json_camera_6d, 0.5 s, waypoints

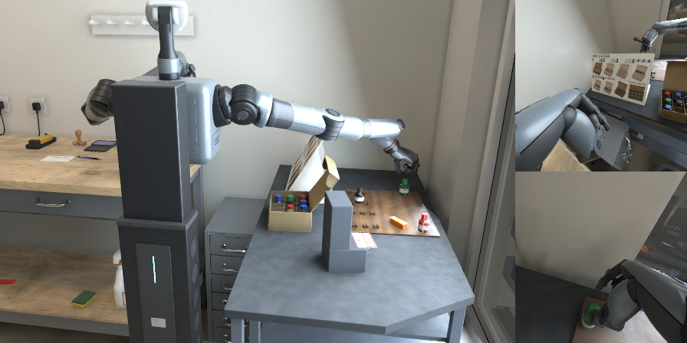R 596 1 1888, 15 77 61, 95 5 -30, 21, tips 17 21 123, 26 72 125, 6 44 75, -13 40 67. L -190 -232 1828, 14 99 4, -74 13 -66, 0, tips 24 -44 80, 23 -47 124, 6 -44 75, -13 -40 67. Base. Camera 723, 0 -94 -33
{"right": {"position": [0.596, 0.001, 1.888], "rotation": [0.264, -0.631, 0.729, 0.952, 0.051, -0.301], "gripper": 0.021, "thumb": [0.017, 0.021, 0.123], "index": [0.026, 0.072, 0.125], "middle": [0.006, 0.044, 0.075], "ring": [-0.013, 0.040, 0.067]}, "left": {"position": [-0.190, -0.232, 1.828], "rotation": [0.659, -0.063, -0.749, -0.739, 0.129, -0.661], "gripper": 0.000, "thumb": [0.024, -0.044, 0.080], "index": [0.023, -0.047, 0.124], "middle": [0.006, -0.044, 0.075], "ring": [-0.013, -0.040, 0.067]}, "base": [0.000, 0.000, 0.000]}

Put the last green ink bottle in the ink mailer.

{"right": {"position": [0.596, 0.003, 1.890], "rotation": [0.263, -0.638, 0.724, 0.952, 0.051, -0.301], "gripper": 0.021, "thumb": [0.017, 0.021, 0.123], "index": [0.026, 0.072, 0.125], "middle": [0.006, 0.043, 0.074], "ring": [-0.013, 0.040, 0.067]}, "left": {"position": [-0.190, -0.232, 1.828], "rotation": [0.659, -0.063, -0.749, -0.739, 0.129, -0.661], "gripper": 0.000, "thumb": [0.023, -0.044, 0.081], "index": [0.023, -0.048, 0.124], "middle": [0.006, -0.044, 0.075], "ring": [-0.013, -0.040, 0.067]}, "base": [0.000, 0.000, 0.000]}
